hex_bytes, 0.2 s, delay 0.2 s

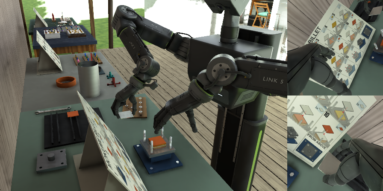R -70 486 875, 0 100 0, -94 0 -34, 47, tips 14 8 104, 20 68 105, 5 67 105, -8 34 51, -18 33 46. L 88 376 599, 0 100 0, 99 0 -13, 81, tips 13 10 103, 18 -89 104, 3 -90 105, -11 -90 102, -24 -88 86. Base. Camera 619, 0 42 91, 100 0 0

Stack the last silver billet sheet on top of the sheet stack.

9B869D81280080080099A800800800800800800800800800800800800800800800800800800800800800000800800800800800800800800800800800800800800800800800800
